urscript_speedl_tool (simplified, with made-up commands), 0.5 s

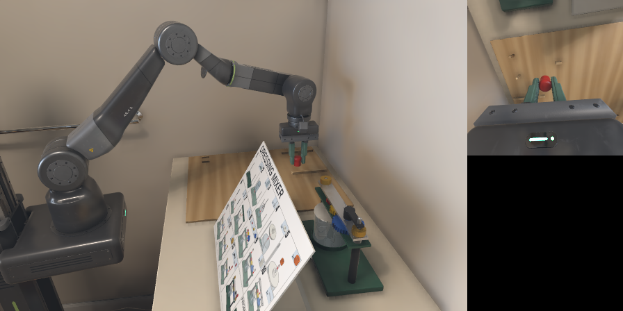R 178 500 959, 1 100 0, -100 1 -6, 24. Base. Camera 632, -2 44 90, 100 5 0

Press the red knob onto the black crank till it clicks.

speedl(in_tool([0.198, -0.020, -0.110, 0.00, 0.00, 0.00]), a=5)
rq_move(228)
set_base([0.000, 0.000, 0.000])
